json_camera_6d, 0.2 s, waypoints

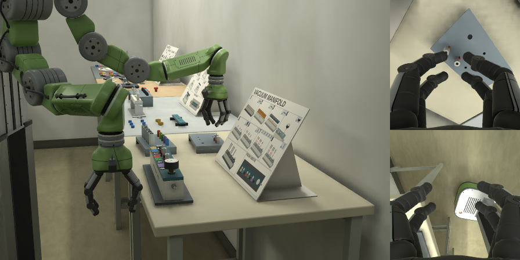R -192 178 1177, -1 97 23, -98 4 -20, 68, tips 18 -42 146, 18 42 146, -18 42 146, -18 -42 147. L 78 -32 1932, -1 97 23, -82 -14 55, 22, tips 19 19 146, 18 -19 147, -18 -19 146, -18 19 147. Base. Camera 1384, 0 -97 -23
{"right": {"position": [-0.192, 0.178, 1.177], "rotation": [0.201, 0.228, -0.953, -0.980, 0.042, -0.197], "gripper": 0.068, "thumb": [0.018, -0.042, 0.146], "index": [0.018, 0.042, 0.146], "middle": [-0.018, 0.042, 0.146], "ring": [-0.018, -0.042, 0.147]}, "left": {"position": [0.078, -0.032, 1.932], "rotation": [-0.568, 0.179, -0.804, -0.823, -0.140, 0.550], "gripper": 0.022, "thumb": [0.019, 0.019, 0.146], "index": [0.018, -0.019, 0.147], "middle": [-0.018, -0.019, 0.146], "ring": [-0.018, 0.019, 0.147]}, "base": [0.000, 0.000, 0.000]}

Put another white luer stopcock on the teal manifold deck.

{"right": {"position": [-0.192, 0.179, 1.177], "rotation": [0.201, 0.229, -0.952, -0.980, 0.040, -0.197], "gripper": 0.068, "thumb": [0.018, -0.042, 0.146], "index": [0.018, 0.042, 0.146], "middle": [-0.018, 0.042, 0.146], "ring": [-0.018, -0.042, 0.147]}, "left": {"position": [0.092, -0.022, 1.965], "rotation": [-0.546, 0.191, -0.816, -0.838, -0.127, 0.531], "gripper": 0.023, "thumb": [0.019, 0.019, 0.146], "index": [0.018, -0.019, 0.147], "middle": [-0.018, -0.018, 0.146], "ring": [-0.018, 0.019, 0.147]}, "base": [0.000, 0.000, 0.000]}
